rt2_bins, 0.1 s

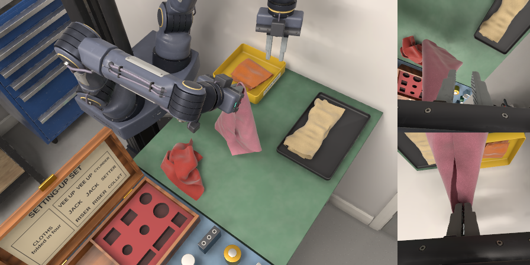R 526 -54 366, 0 80 -61, -100 2 3, 2. L 551 89 382, 9 -23 -97, 92 40 -1, 24. Camera 889 -548 1091, -41 38 -83, 78 62 -10

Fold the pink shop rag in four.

0 128 124 130 116 128 130 255 127 129 121 115 127 122 200
